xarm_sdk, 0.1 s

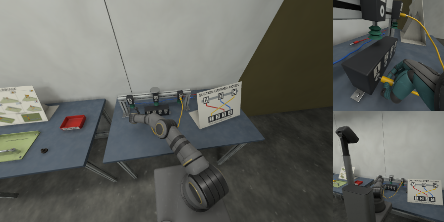R 622 205 31, 58 8 -81, 0 -99 -11, 3, tips 13 26 90, 16 46 92, 6 38 53. Base. Head -9 49. Camera 16 148 782, 65 -10 -75, -15 -99 0
arm.set_servo_cartesian([621.8, 204.8, 31.5, -172.5, -35.4, -4.6])
arm.set_gripper_position(32)
arm.move_thumb(13.1, 26.3, 90.0)
arm.move_index(15.5, 46.2, 91.9)
arm.move_middle(5.6, 37.7, 52.9)
base.move(0.0, 0.0, 0.0)
head.move(-8.6, 48.7)

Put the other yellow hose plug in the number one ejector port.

arm.set_servo_cartesian([625.0, 204.9, 32.6, -172.5, -35.8, -4.2])
arm.set_gripper_position(0)
arm.move_thumb(15.1, 40.5, 82.0)
arm.move_index(19.5, 29.3, 79.9)
arm.move_middle(5.7, 37.8, 52.9)
base.move(0.3, 0.0, 0.0)
